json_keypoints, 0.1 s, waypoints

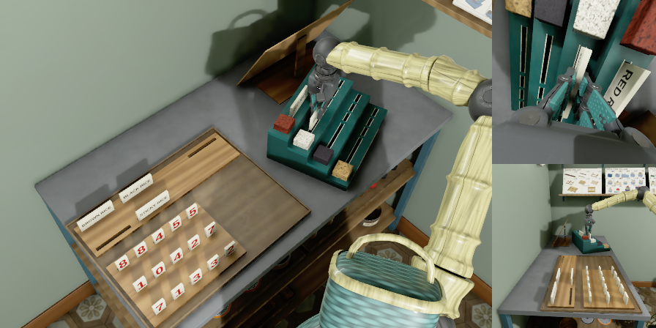R 787 -480 151, 1 0 -100, 87 50 1, 8. Base. Camera -47 293 1337, 52 -31 -80, -52 -85 0
{"arm": {"points": [786.5, -480.3, 270.6, 775.2, -486.8, 150.5, 799.6, -473.0, 150.7]}, "base": [0.0, 0.0, 0.000]}

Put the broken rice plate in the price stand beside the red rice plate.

{"arm": {"points": [786.6, -481.3, 262.9, 778.7, -486.0, 142.9, 796.3, -476.3, 143.0]}, "base": [-0.1, 0.0, -0.001]}
